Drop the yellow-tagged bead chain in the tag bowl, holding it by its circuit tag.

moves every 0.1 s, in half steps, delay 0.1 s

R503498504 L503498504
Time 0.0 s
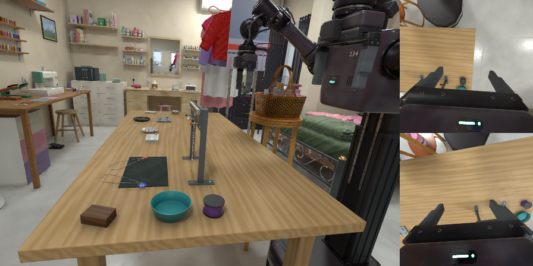C516 R545511460500600500510500401110e591430521 L574499364500600500510500401110e649421355

R503502504 L503502504
R502514501e498518495 L502512501e493514501
R502528501e498532495 L502528501e494530504
R501540503e497542496 L501540503e495540502
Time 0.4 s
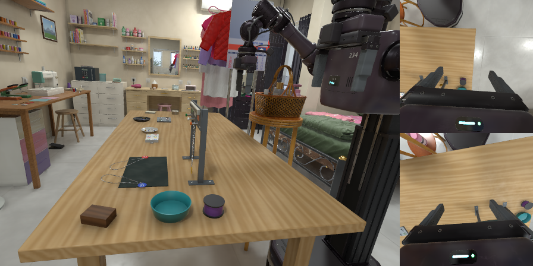C516 R545514460500600500510500401110e591434520 L574503364500600500510500401110e649424355

R501548503e495546497 L501548503e492544498
R503548504e495546497 L503546504e492544498
R504542502e497544496 L503540504e495540502
R504536502e499542497 L504536502e495540502
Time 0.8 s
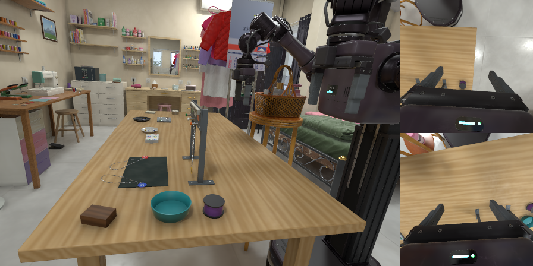C516 R545525460500600500510500401110e590443521 L573513365500600500510500401110e649434354

R503536504e500540496 L504536502e495540502
R503540504e497542496 L501538503e495540502
R502540501e497542496 L501538503e494538504
R502538501e498542495 L501538503e495538502
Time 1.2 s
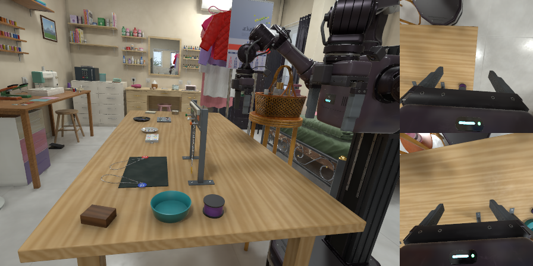C516 R545534460500600500510500401110e590452521 L574522365500600500510500401110e649442354

R501536503e500540496 L504536502e495540502
R503538504e499542497 L504538502e495540502
R504532502e500540496 L503532504e496538505
R502522501e503532495 L503520504e497530507
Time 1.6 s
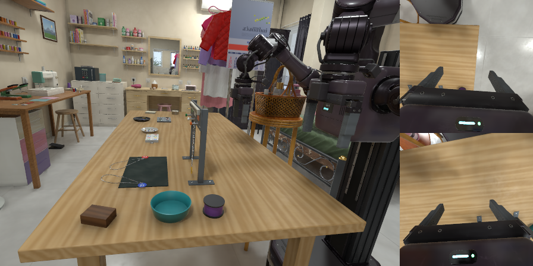C516 R545542460500600500510500401110e590461521 L574531365500600500510500401110e649451354

hold
R503500504
hold
hold
